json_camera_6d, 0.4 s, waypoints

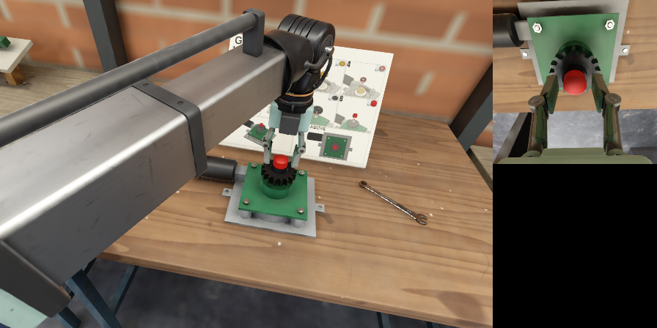R 72 -14 571, -6 73 68, 99 15 -8, 44. Base. Camera 512, 6 -73 -68
{"arm": {"position": [0.072, -0.014, 0.571], "rotation": [0.159, -0.663, 0.732, 0.985, 0.154, -0.076], "gripper": 0.044}, "base": [0.000, 0.000, 0.000]}

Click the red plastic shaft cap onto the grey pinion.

{"arm": {"position": [0.072, -0.024, 0.561], "rotation": [0.160, -0.661, 0.733, 0.985, 0.155, -0.074], "gripper": 0.044}, "base": [0.000, 0.000, 0.000]}
